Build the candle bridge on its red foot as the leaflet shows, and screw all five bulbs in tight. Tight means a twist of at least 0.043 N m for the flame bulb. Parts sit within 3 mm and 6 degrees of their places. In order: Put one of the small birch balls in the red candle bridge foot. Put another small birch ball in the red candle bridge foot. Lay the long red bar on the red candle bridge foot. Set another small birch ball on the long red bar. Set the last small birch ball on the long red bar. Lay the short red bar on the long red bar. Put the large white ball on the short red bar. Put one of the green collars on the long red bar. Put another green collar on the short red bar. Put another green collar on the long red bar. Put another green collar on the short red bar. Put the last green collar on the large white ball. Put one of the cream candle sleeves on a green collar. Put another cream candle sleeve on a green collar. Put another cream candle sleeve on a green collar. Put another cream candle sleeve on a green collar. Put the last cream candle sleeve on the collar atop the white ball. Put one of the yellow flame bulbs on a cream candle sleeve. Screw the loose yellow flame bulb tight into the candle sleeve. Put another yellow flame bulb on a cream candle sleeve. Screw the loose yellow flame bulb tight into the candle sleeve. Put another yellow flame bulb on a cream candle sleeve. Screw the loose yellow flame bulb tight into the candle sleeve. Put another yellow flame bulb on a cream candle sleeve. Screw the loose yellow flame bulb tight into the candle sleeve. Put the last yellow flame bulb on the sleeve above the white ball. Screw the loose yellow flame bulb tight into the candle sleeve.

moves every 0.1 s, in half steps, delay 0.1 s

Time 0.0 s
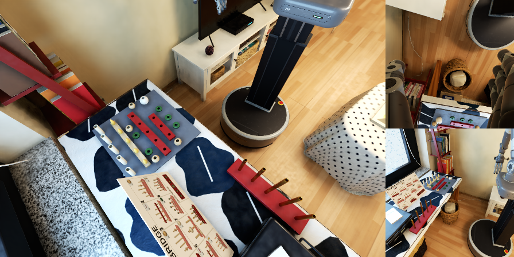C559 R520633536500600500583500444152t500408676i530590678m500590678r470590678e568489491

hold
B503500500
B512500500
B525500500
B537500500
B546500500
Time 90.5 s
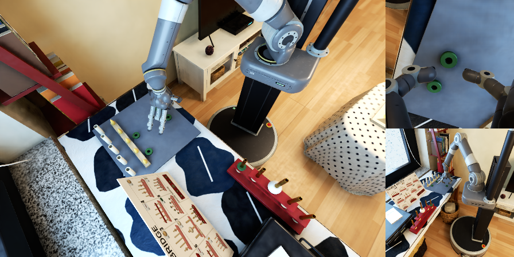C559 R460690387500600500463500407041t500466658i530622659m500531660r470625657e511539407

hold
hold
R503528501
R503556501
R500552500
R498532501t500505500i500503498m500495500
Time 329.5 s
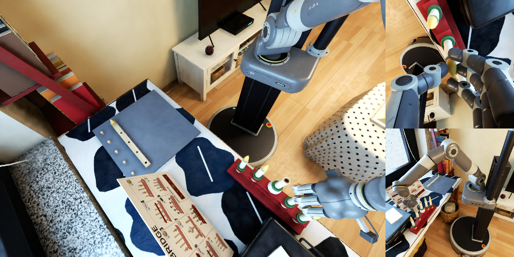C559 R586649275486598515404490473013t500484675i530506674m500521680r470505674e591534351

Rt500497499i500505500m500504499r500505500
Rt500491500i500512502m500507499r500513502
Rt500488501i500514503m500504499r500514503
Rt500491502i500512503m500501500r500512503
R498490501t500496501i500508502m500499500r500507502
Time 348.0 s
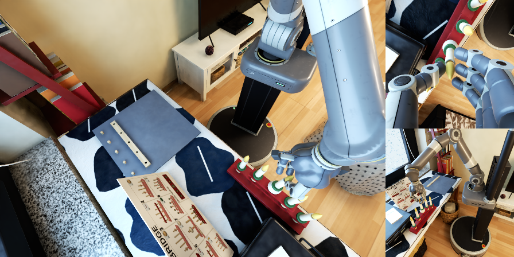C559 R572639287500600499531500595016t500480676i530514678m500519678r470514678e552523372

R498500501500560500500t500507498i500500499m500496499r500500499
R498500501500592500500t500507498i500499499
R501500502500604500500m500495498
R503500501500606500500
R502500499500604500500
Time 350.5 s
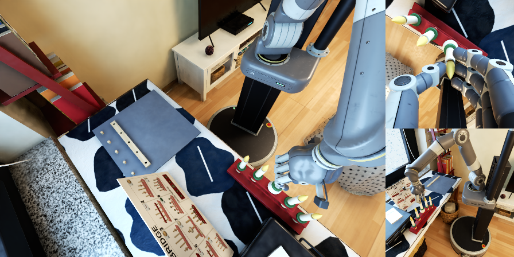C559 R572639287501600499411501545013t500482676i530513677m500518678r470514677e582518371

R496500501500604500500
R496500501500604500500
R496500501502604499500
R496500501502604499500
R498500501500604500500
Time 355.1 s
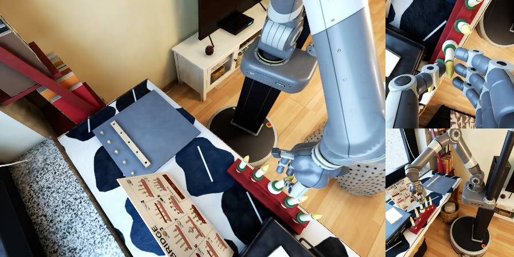C559 R572639287500600499530501595013t500482677i530515678m500519679r470516678e552524373

R500500500500506500500t500506497i500499499m500494498r500499499
R500500500500538500500
R500498500500576500500
R500498500500600500500
R500500500500606500500r500499500
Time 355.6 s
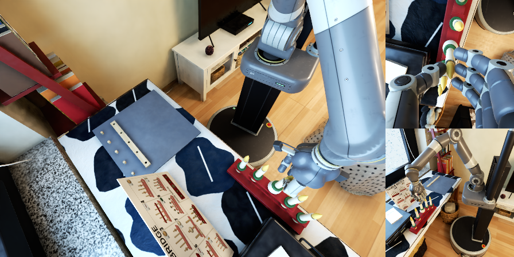C559 R572639287500600500572500569013t500483676i530515677m500519679r470515677e556522372

R500500500500604500500
R500500500500604500500
R500500500500606500500
R500500500500604500500
R500500500498604501500
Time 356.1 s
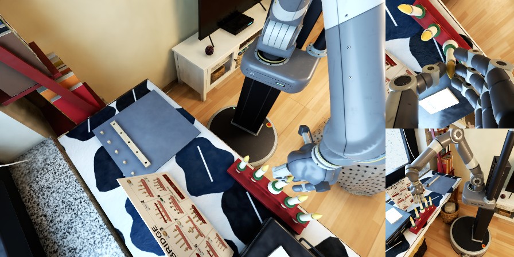C559 R572639287500600500597500475012t500483676i530515677m500519679r470514677e563520372

R499500498498604501500
R499500498499604498500
R499500498499604498500
R498500501500606500500
R498500501500606500500
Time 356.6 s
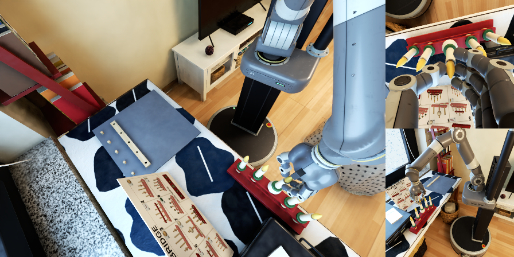C559 R572639287500600499521499402012t500483676i530515677m500519679r470514677e569519372

R498500501500604500500
R497500499500604500500
R497500499500604500500
R498500501500604500500
R496500501500604500500
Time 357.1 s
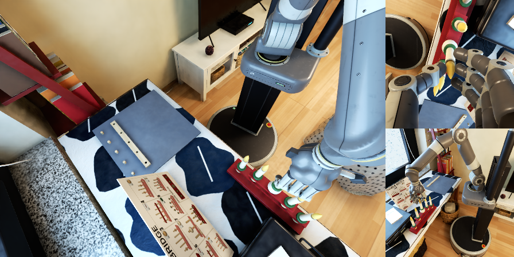C559 R573639287500600500428500430012t500483676i530515677m500518679r470514677e575518372

R496500501500606500500
R496500501500606500500
R496500501500604500500
R496500501500604500500
R496500501500604500500
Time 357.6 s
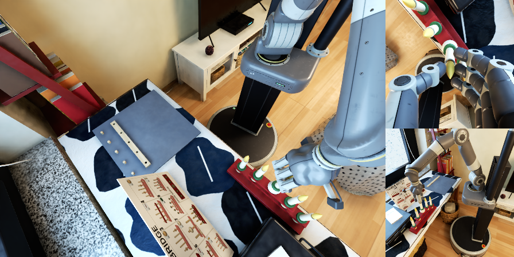C559 R572639287500600499401500514012t500482676i530515677m500518679r470514677e581518371

R496500501500604500500m500494498
R498500501500606500500
R498500501500606500500
R498500501500604500500
R499500503500604500500
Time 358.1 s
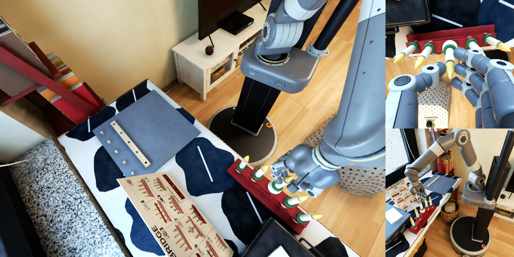C559 R572639287500600499469501595012t500482676i530515677m500518679r470514677e587519371

R498500501500604500500
R498500501500602500500
R498500501500568500500
R498500501500526500500
hold
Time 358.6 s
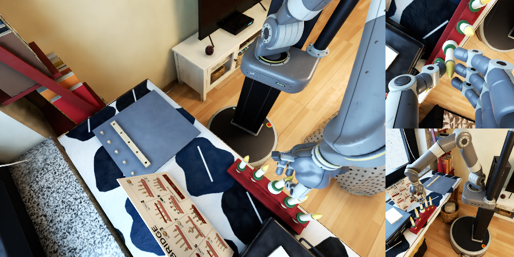C559 R572639287500600499530501596012t500482676i530515677m500518679r470514677e591519370

hold
R500500500500492500500t500503499m500496499
R500500500500480500500t500501500m500499500
R501498502500448500500t500499500i500501500m500501500r500501500
R501498502500414500500t500497500i500503500m500503500r500503500
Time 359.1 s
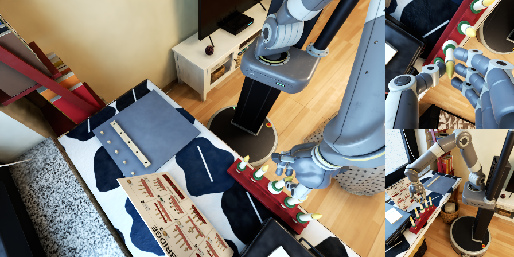C559 R572639287500600499500501600015t500481676i530515677m500519679r470515677e590519370

R500500500500398500500t500496500i500505500m500504500r500505500
R500500500500396500500
R500500500500396500500t500497500r500503500
R501498502500396500500i500502500m500500499r500502500
R501498502500396500500i500502501r500502501
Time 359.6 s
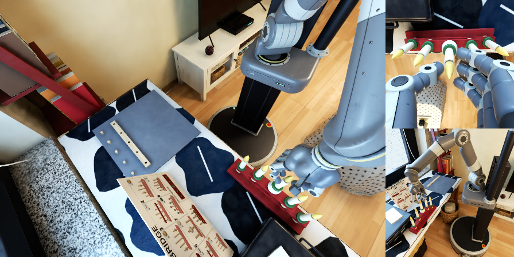C559 R572639287500600500416500554022t500477676i530520677m500522679r470520677e584518371

R500500500500396500500
R500500500500398500500
R500500500500398500500r500501500
R499498503500396500500
R499498503500396500500
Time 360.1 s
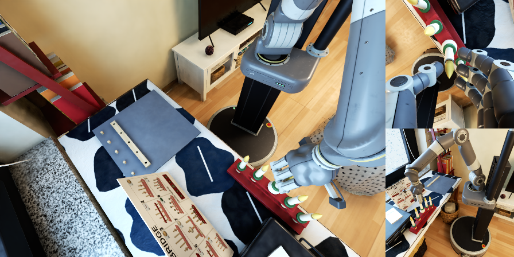C559 R572639287500600500409500458022t500476676i530521678m500522678r470521678e578518372

R500500500500396500500
R500500500500398500500
R500500500500398500500
R498500501500396500500e473502501
R498500501500396500500
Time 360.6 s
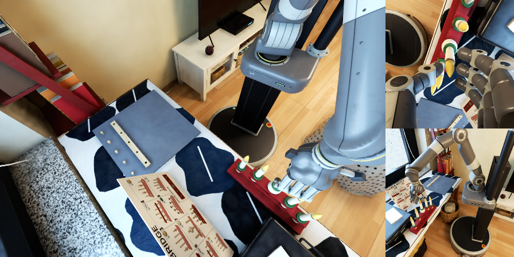C559 R572639287500600499486499401022t500476676i530521678m500522678r470522678e572518372

R498500501500396500500
R500500500500396500500
R500500500500396500500
R500500500501398502500
R500500500501398502500
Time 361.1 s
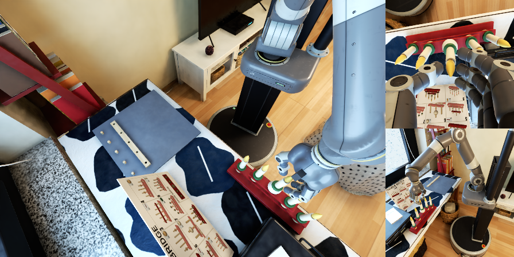C559 R572639287500600499569500428022t500476676i530521678m500522678r470522678e566519373

R500500500500396500500
R498500501500396500500
R498500501500396500500
R500500500500396500500
R501500497500398500500
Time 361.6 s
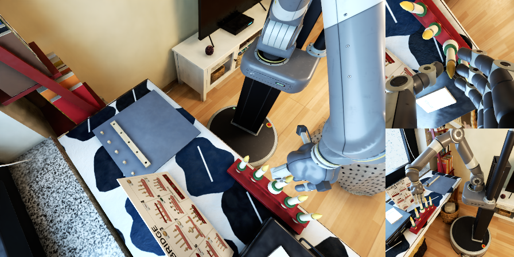C559 R572639287500600499598500520022t500476676i530521678m500522678r470522678e560521373

R499498498501398502500
R500498500501396502500t500505500i500495500m500495500r500495500
R500500500500396500500
R500500500500408500500t500505500i500495500m500495500r500495500
R500500500500442500500t500505500i500495500m500499500r500495500
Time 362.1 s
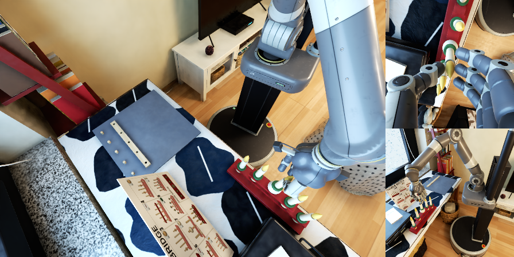C559 R572639287500600500539500592015t500481676i530517678m500519678r470517678e553523373

R500500500500478500500t500502499i500499499m500498499r500499499
R500500500500500500500t500504498i500499499m500497499r500499499
R500500500500522500500t500505497i500499499m500496498
R500500500500560500500i500498500m500495499r500498500
R500500500500590500500
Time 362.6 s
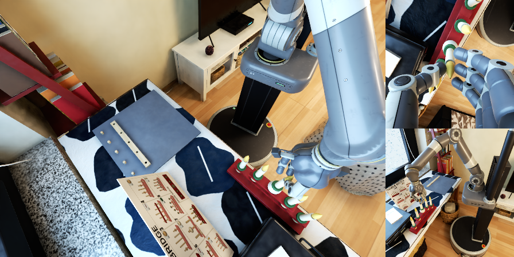C559 R572639287500600500550500587012t500483675i530514677m500518678r470515677e554523372

R501500502500600500500t500504499
R500500500500602500500
R500500500500602500500
R500500500498602501500
R500500500498602501500
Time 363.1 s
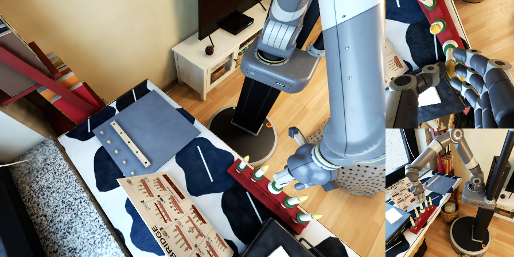C559 R572639287500600500600500507012t500483675i530513677m500519679r470513677e561520373

R500500500499602498500t500505499m500494498
R499500498499602498500
R497500499500602500500
R500500500500602500500
R500500500500602500500i500499500m500493498r500499500
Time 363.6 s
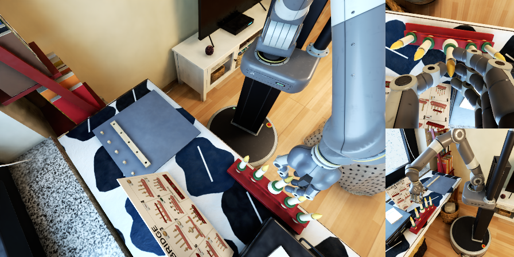C559 R572639287500600499561499421012t500483676i530513677m500518679r470513677e567519373

R501500502500602500500
R503500501500600500500
R504500500499598498500
R504502500499566498500
R504502499500526500500
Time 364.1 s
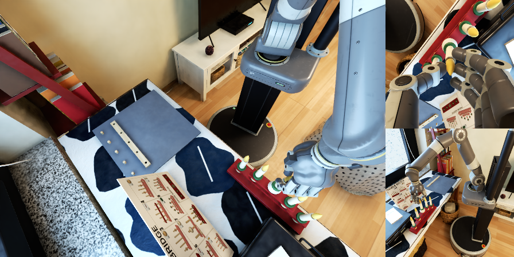C559 R572639287500600499479499402011t500483676i530512677m500517678r470512677e572518372

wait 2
R504500500
Rt500510496i500497499m500492498r500497499
R505502502500500500500t500516493i500494497m500488496r500494497
R505502502500504500500t500518492i500493497m500487495r500493497
R504500500499518498500m500485495
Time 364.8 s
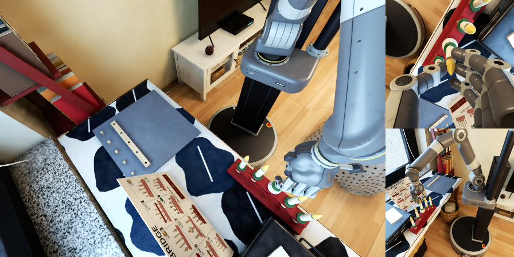C559 R572639288499600499475499403010t500485675i530508676m500518679r470508676e573518373

R506500500499534498500i500497499
R506500498502552499500r500498500
R506500498502566499500m500483494
R505500496500574500500
R506500493500576500500
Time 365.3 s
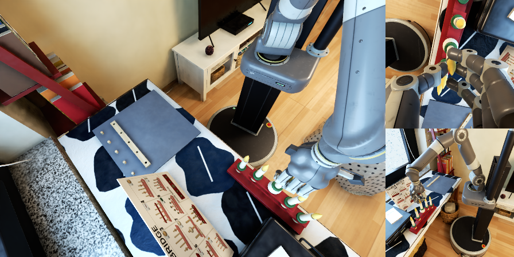C559 R572639288500600500434500424009t500486675i530504674m500518679r470504675e576518373

R508500493499576498500i500499500
R507500491499570498500
R506500493500544500500t500513494m500482493
Ri500499500m500481493r500499500
Rt500512495
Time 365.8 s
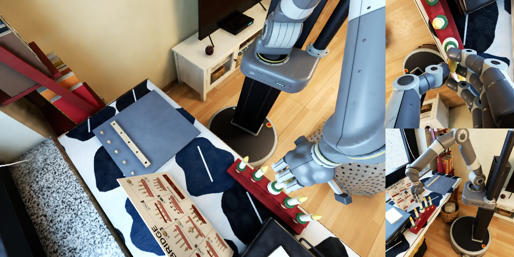C559 R572639288500600500404500472007t500489674i530503674m500519679r470504675e579518372

hold
Rt500509496m500485495
R504502492499500498500t500503499m500495499
R504502492499502498500t500499500i500501500m500501500r500501500
Rt500497500i500503500m500501500r500503500
R502502495500500500500t500496499i500504500m500502499r500504500
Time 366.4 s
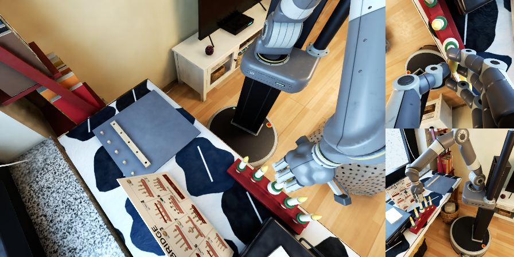C559 R573639288500600500404500473012t500487675i530504674m500522680r470504674e579518372

Rt500496499i500505500m500503499r500505500
Rt500488500i500516502m500509498r500516502
Rt500487501i500516503m500505499r500516503
Rt500489501i500513503m500500499r500513503
R500494500t500494501i500509502m500499500r500508502
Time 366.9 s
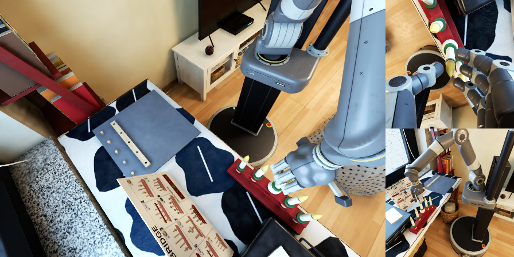C559 R573639287500600500404500473031t500472675i530522677m500527678r470522677e579518372

R500458500t500494501i500509501m500503500r500509501
R499418503
R500394511i500505500r500505500
R502394523500500500500
R504414552t500499500
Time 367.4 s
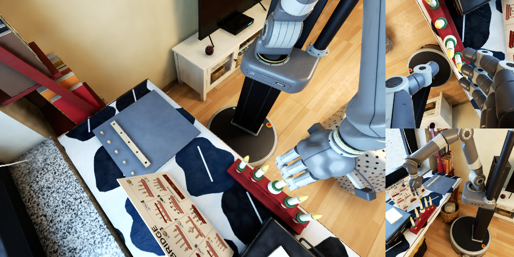C559 R573615291500600499404500473039t500468676i530530678m500530678r470530678e580513382

R506442579
R507468583
R506486568
R504498539
hold
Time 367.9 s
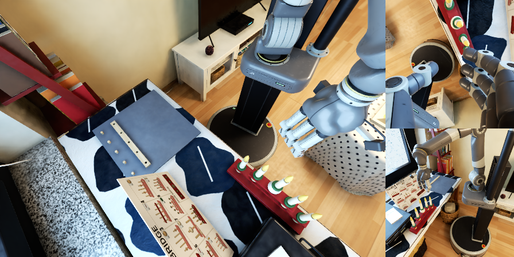C559 R574609307500600499404500473040t500467676i530530678m500531678r470530678e582508401

hold
hold
hold
hold
hold
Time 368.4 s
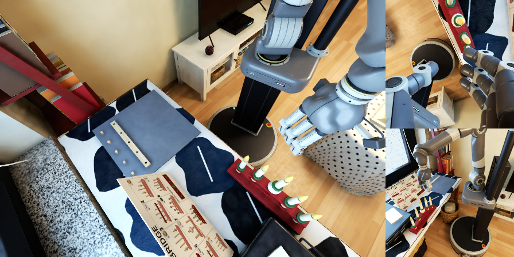C559 R574609307500600499404500473040t500467676i530530678m500531678r470530678e582508401

hold
hold
hold
hold
hold
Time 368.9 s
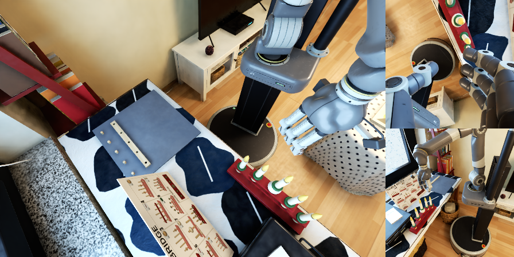C559 R574609307500600499404500473040t500467676i530530678m500531678r470530678e582508401

done
